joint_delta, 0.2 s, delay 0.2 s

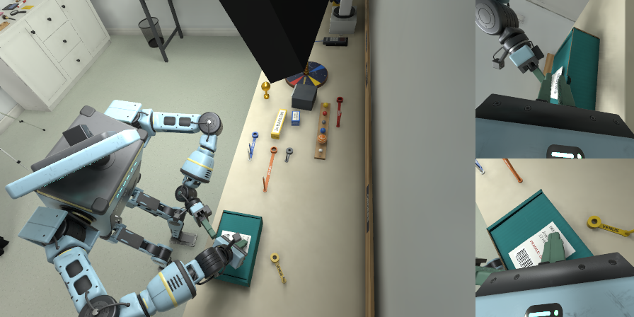R joints 127 37 -108 90 111 -37 -24, 621 -93 91, 28 60 -75, 91 -41 0, 0. L joints 116 16 -119 118 -24 -66 29, 499 -86 97, 75 -65 -10, -14 0 -99, 13. Torso joints 363. Base. Camera 822 -385 1082, -26 54 -80, 96 25 -14

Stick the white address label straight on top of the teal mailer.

R546531450596459533577500 L572668461595459576529548 B500500500
